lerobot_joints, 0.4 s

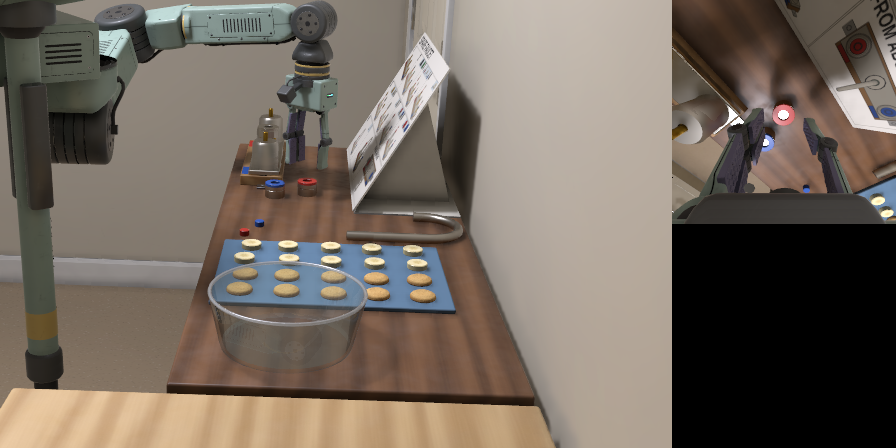R joints -57 104 78 110 73 97 109, 676 -2 74, 0 0 -100, 27 -96 0, 50. Torso joints 617. Base. Camera -377 -1419 558, 59 74 -33, 79 -61 5
{"j1.pos": -56.7, "j2.pos": 103.7, "j3.pos": 77.6, "j4.pos": 109.8, "j5.pos": 73.1, "j6.pos": 96.7, "j7.pos": 108.9, "grip.pos": 42, "t1.pos": 617.4, "forward.pos": 0.0, "left.pos": 0.0, "turn_left.pos": 0.0}

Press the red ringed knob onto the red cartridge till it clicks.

{"j1.pos": -57.0, "j2.pos": 102.5, "j3.pos": 79.1, "j4.pos": 111.0, "j5.pos": 74.6, "j6.pos": 95.5, "j7.pos": 108.4, "grip.pos": 42, "t1.pos": 617.3, "forward.pos": 0.0, "left.pos": 0.0, "turn_left.pos": 0.0}
